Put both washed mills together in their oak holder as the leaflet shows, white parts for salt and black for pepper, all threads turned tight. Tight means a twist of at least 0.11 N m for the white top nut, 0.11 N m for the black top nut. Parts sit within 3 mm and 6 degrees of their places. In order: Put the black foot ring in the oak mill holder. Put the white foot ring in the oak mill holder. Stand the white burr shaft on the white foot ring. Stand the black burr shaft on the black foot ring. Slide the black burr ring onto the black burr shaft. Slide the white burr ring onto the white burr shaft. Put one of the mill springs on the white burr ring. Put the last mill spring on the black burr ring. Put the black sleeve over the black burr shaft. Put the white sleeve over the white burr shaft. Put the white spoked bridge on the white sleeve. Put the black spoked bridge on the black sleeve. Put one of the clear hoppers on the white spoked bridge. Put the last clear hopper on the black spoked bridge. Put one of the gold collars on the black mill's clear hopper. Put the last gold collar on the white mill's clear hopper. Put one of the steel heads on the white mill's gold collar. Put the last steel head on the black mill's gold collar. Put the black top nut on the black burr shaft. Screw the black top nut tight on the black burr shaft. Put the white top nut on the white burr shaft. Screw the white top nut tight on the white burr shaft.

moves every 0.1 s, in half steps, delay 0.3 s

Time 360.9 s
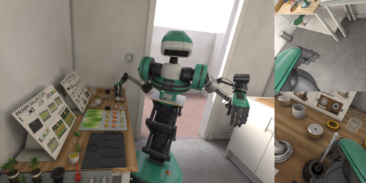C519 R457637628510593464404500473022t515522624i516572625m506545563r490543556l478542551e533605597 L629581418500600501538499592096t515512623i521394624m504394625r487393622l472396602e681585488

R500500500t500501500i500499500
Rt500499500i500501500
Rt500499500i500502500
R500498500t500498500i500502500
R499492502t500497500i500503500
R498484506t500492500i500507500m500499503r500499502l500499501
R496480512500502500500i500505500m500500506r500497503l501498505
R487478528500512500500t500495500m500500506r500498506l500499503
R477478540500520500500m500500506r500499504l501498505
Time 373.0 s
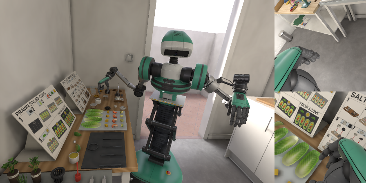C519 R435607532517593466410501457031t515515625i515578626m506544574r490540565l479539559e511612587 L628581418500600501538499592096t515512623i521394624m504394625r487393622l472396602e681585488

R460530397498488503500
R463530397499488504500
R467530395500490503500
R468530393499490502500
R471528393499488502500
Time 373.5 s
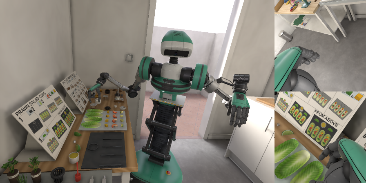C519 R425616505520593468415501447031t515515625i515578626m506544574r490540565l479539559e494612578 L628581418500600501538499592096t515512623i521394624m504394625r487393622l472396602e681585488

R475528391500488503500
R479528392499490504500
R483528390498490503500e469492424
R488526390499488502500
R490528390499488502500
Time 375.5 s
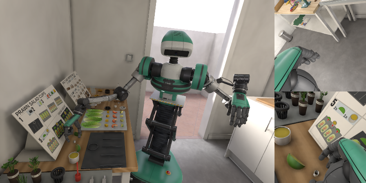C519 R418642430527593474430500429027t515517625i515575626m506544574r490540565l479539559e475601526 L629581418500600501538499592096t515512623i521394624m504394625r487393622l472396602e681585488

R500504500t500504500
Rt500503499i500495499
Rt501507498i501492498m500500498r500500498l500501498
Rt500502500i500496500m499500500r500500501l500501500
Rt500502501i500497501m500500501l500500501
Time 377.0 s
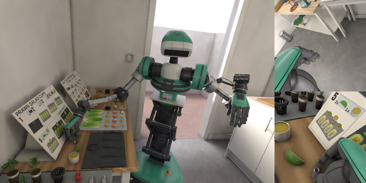C519 R418645431526593473430500429003t515532625i516556627m506544574r490540566l479539560e475601526 L629581418500600501538499592096t515512623i521394624m504394625r487393622l472396602e681585488

R498460516t501508498m500500497r500500497
R496450545500502500500m500500497r500500497l501500497
R493448575501504498500
R493454595501506498500i501492497m500500497r500501498
R494458601500508500500l500501499
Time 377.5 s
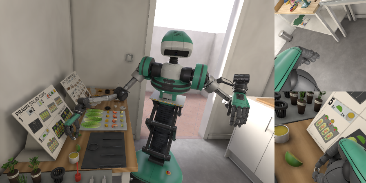C519 R417638435526593473429499429002t515533624i516556626m506544570r491540562l479539556e475602531 L628581418500600501538499592096t515512623i521394624m504394625r487393622l472396602e681585488

R497464603500510500500
R500466606501512498500m500500499r499501498l500501499e519518574
R506468605500512497500
R508470606501512498500
R510472606501512498500
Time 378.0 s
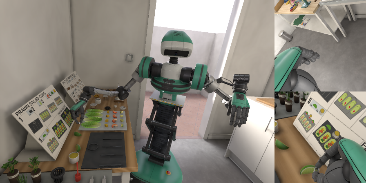C519 R416627461523593471423499436002t515533624i516555626m506544567r490541560l479540554e477608552 L628581418500600501538499592096t515512623i521394624m504394625r487393622l472396602e681585488

R515472606501512498500
R519472604501512498500
R522472604501514498500
R524472604501514498500
R526472605501512498500
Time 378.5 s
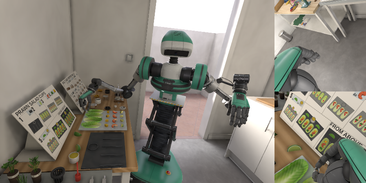C519 R419619486520593469417499444002t515533624i516555626m506544567r490541559l479540554e484611567 L628581418500600501538499592096t515512623i521394624m504394625r487393622l472396602e681585488

R530472603501512498500
R533474602501512498500
R536474602500512497500
R537472601500512497500
R537472601501514498500
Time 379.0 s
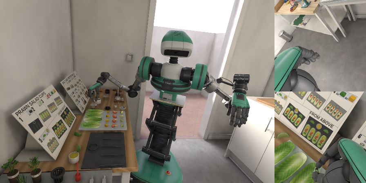C519 R427611516515593466410499456002t515533624i516555626m506544567r490541559l479540554e501612582 L628581418500600501538499592096t515512623i521394624m504394625r487393622l472396602e681585488

R538474599501514498500
R540476600501512498500
R538476602501512498500
R536476602501512498500e546494509
R536478602500512497500e542494507
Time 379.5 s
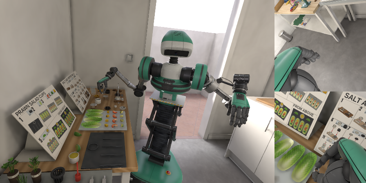C519 R437604543511593464405499468002t515533624i516555626m506544567r490541559l479540554e517612589 L628581418500600501538499592096t515512623i521394624m504394625r487393622l472396602e681585488

R536482602500512497500e540492510
R534486604501514498500
R535488607501514498500e526498499
R536492605498512499500e508508486
R537498603498512499500e493514480
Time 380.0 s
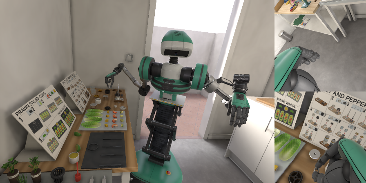C519 R446598570507593464402499479002t515533624i516555626m506544567r490541559l479540554e529609591 L628581418500600501538499592096t515512623i521394624m504394625r487393622l472396602e681585488

R539504605501510498500e497508488
R541514599501508498500e499502494
R540522590e500504493
R531532566e494510485
R518534539501502498500e488512479
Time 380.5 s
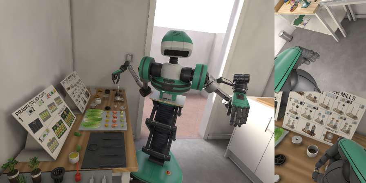C519 R456598597503593463401499489002t515533624i516555626m506544567r490541559l479540554e530611588 L628580418500600501538499592096t515512623i521394624m504394625r487393622l472396602e681585488

R508524516e492510484
hold
hold
R500500500
R498500499
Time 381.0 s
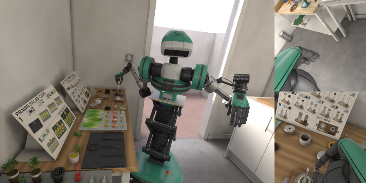C519 R461604606503593463400500491002t515533624i516555626m506544567r490541559l479540554e528614584 L628581418500600501538499592096t515512623i521394624m504394625r487393622l472396602e681585488

R498500489
R498498479
R498500476e494510481
R498504479497500500500e487512478
R500506487e489510482
R501510496e495506486
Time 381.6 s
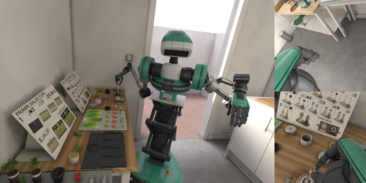C519 R461604603503593463400500491002t515533624i516555626m506544567r490541559l479540554e528615582 L629581418500600501538499592096t515512623i521394624m504394625r487393622l472396602e681585488

R500514500e497504488
R500522500e496506482
R500540500e494512465
R500558500e490516450
R500572500e487518440
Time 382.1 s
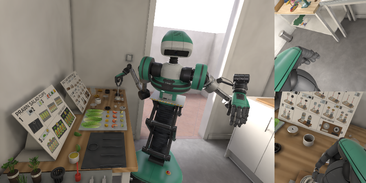C519 R461607601503592462400500491002t515533624i516555626m506544567r490541559l479540554e526617578 L629581418500600501538499592096t515512623i521394624m504394625r487393622l472396602e681585488

R500580500e484516438
R500578500e479512442
R500568500e474508448
R500550500503500500500e478506463
R498530499e487502478
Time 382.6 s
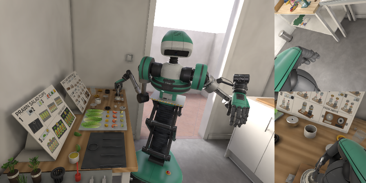C519 R461626601503592461400500491002t515533624i516555626m506544567r490541559l479540554e522621563 L628581418500600501538499592096t515512623i521394624m504394625r487393622l472396602e681585488

R498514499e493500490
hold
hold
hold
R500500500t501505499i501495499
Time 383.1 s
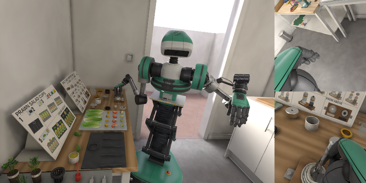C519 R461634601503593462400500491002t515533624i516555626m506544567r490541559l479540554e519621557 L629581418500600501538499592096t515512623i521394624m504394625r487393622l472396602e681585488

R500498500t500502500i500498500e488500496
Rt500499500i500501500e486500495
Rt500499500
R500496500t500498499i500502499
R500490500t500498500i500503500
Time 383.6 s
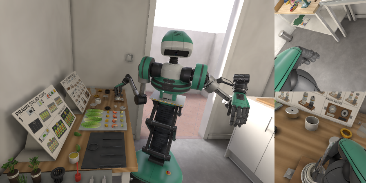C519 R461634601503593462400500491003t515532625i516556626m506544566r490541559l479540554e517622556 L629581418500600501538499592096t515512623i521394624m504394625r487393622l472396602e681585488

R499470502t500494500i499508500m500500501r500500501l500500501e512498521
R499448502i499509500m500499503r500499504l500499502e527496540
R502422501t500497500m500498504r500499504l500499504e537492563
R503404500t500501500m500498504r500499504l500499504e540484580
R501398498m500499503r500500502l501499502e532476587
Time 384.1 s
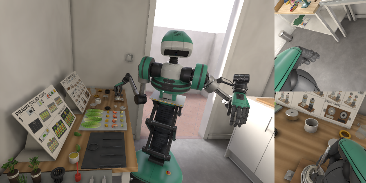C519 R460627601503593463400500491012t515527625i516563626m506544568r490541560l478540555e519621561 L628581418500600501538499592096t515512623i521394624m504394625r487393622l472396602e681585488

R498404499m500500502r500500502l501500502e523472582
R497428500r500500502e518474566
R492454497m500501501l500500501e515478549
R470472487m500501501e514478541
R445482476499502502500m500501501e510476543
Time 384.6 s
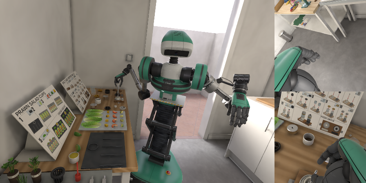C519 R460604601504593463400500491012t515527625i515567626m506542572r490540565l479539559e527615581 L629581418500600501538499592096t515512623i521394624m504394625r487393622l472396602e681585488

R422488467499506502500m500501501e501474546
R406492459499510502500m500501501e472482537
R398492456499512502500e444490521
R397494454499512502500
R394496455500512503500
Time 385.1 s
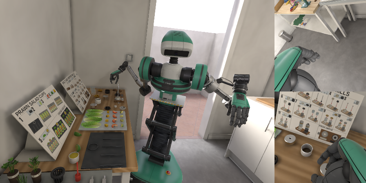C519 R445599594503593462400500494013t515527625i515567626m507543573r490540566l479539560e527609593 L629581418500600501538499592096t515512623i521394624m504394625r487393622l472396602e681585488

R394498455500512503500
R397498454502512501500
R397498454502512501500
R395500456500512503500
R395502456500512503500
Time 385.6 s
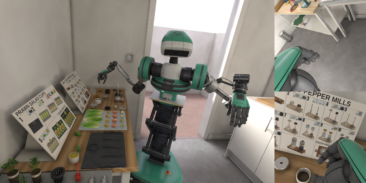C519 R417598582499593462400501504013t515527625i515567626m507543574r490540566l479539559e507606595 L628581418500600501538499592096t515512623i521394624m504394625r487393622l472396602e681585488

R397504457500512503500
R403506459500510503500
R424510468500508503500
R447512477
R471508488
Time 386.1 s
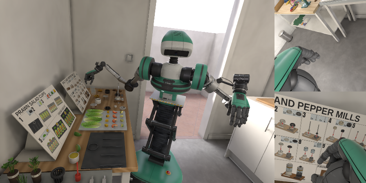C519 R393599572496593462401501512013t515527625i515567626m507543574r490540566l479539560e491602593 L628581418500600501538499592096t515512623i521394624m504394625r487393622l472396602e681585488

hold
hold
hold
B500500499
B500500491
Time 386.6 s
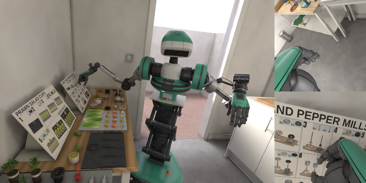C519 R383601567494593463401500515013t515527625i515567626m507543574r490540566l479539560e483599591 L628581418500600501538499592096t515512623i521394624m504394625r487393622l472396602e681585488

B500500476
B499499459
B499499446
B499499437
B499499432
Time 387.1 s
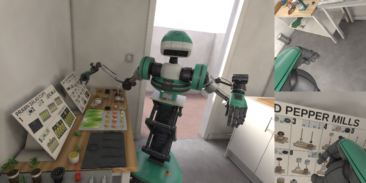C519 R385601580491593463402500522013t515527625i515567626m507543574r490540566l479539559e487599597 L620581414500600501544499590096t515512623i521394624m504394625r487393622l472396602e678585481

B498499433
B499499441
B499499452
B499499467
B500500484
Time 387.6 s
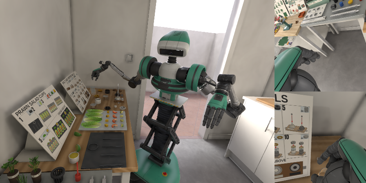C519 R398601621484593466409500542013t515527625i515567626m507543574r490540566l479539559e499599613 L592581409500600501562499578096t515512623i521394624m504394625r487393622l472396602e664585463

hold
hold
hold
hold
R487506500
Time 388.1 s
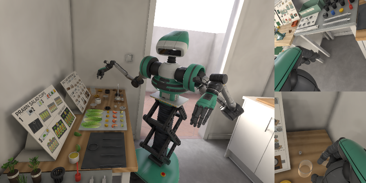C519 R405601635481593467413500549013t515527625i515567626m507543574r490540566l479539559e507599621 L581581408500600501569499573096t515512623i521394624m504394625r487393622l472396602e656585455

R470516497
R450536493500502500500
R436556492500506500500
R426570492500506500500
R423576492500506500500
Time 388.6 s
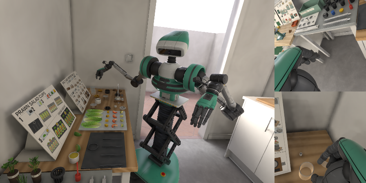C519 R399605634481593467413500549013t515527625i515567626m507543574r490540566l479539559e503598620 L581581408500600501568499573096t515512623i521394624m504394625r487393622l472396602e656585455

R423578492502508501500
R423578492502508501500
R427578490502508501500
R433576492
R449564494500504503500
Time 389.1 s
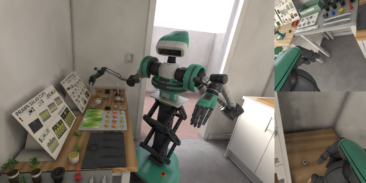C519 R379625632481593468416501554013t515527625i515567626m507543574r490540566l479539560e491595615 L581581408500600501568499573096t515512623i521394624m504394625r487393622l472396602e656585455

R468548496500504503500
R486526499
R496508499
hold
hold
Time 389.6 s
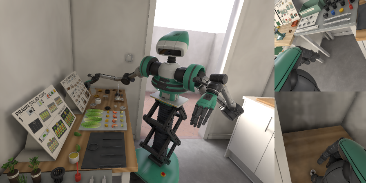C519 R368640631479593469418501557013t515527625i515567626m507543574r490540566l479539560e480590609 L581581408500600501568499573096t515512623i521394624m504394625r487393622l472396602e656585455

hold
hold
R502500501
hold
R502500501
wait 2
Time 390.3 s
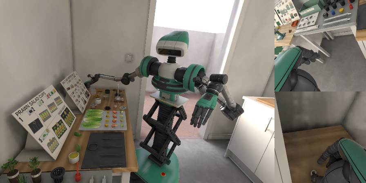C519 R368640631479593469418500557013t515527625i515567626m507543574r490540566l479539559e480590609 L581581408500600501568499573096t515512623i521394624m504394625r487393622l472396602e656585455

R499506494
R500512487
R500518490
R500520497
R500514500
hold
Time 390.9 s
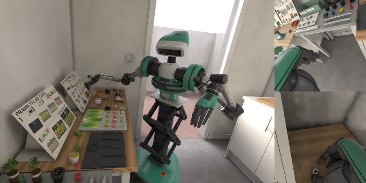C519 R368642629479593469418500557013t515527625i515567626m507543574r490540566l479539559e480591608 L581581408500600501568499573096t515512623i521394624m504394625r487393622l472396602e656585455

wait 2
Rt500505500i500494500
hold
Rt500505500i500494500
Rt500505500i501494500
Rt500505500i501494500
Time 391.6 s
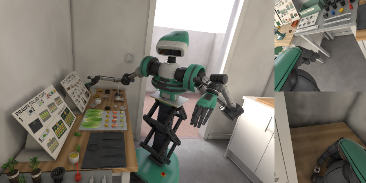C519 R368644629479593469418500557010t515530625i515564626m507543574r490540566l479539559e480591607 L581581408500600501568499573096t515512623i521394624m504394625r487393622l472396602e656585455

Rt500505500i501494500
Rt500503499i500496499
Rt501506497i501493497m500500497r500501498l500501498
R502488501r500500497l501500497
R504464501t501509498i501492498m500500497l501500497
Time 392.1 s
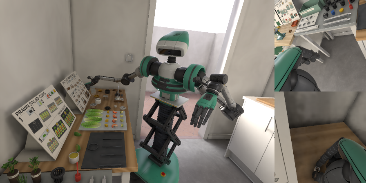C519 R368644629478593469418500557002t515534625i516558627m507544574r490540566l479539559e480591607 L581581408500600501568499573096t515512623i521394624m504394625r487393622l472396602e656585455

R520440500500496500500m500500497r500500497l501500498
R544424501500492500500m500500497r500500497l500500498
R568420503500490500500
R584424505500486500500i502491497m500500497r500501498l500501498
R594434505498484499500
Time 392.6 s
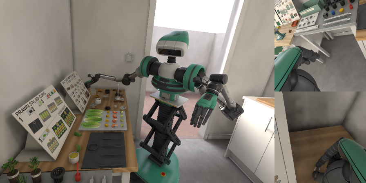C519 R370635629479593469417500556001t515535625i516558626m507544570r490540562l479539556e486594612 L581581408500600501568499573096t515512623i521394624m504394625r487393622l472396602e656585455

R599442505498482499500
R602448504500482497500
R604452506500482497500
R606456505498482499500e571510516
R606460505498482499500
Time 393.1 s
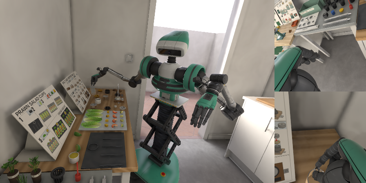C519 R394617630482593467411499545001t515535625i517557626m507544566r490541560l479540554e505600618 L581581408500600501568499573096t515512623i521394624m504394625r487393622l472396602e656585455

R608462504498484499500
R609466505498484499500
R611470506498482499500
R612476504498482496500
R612482504498484496500
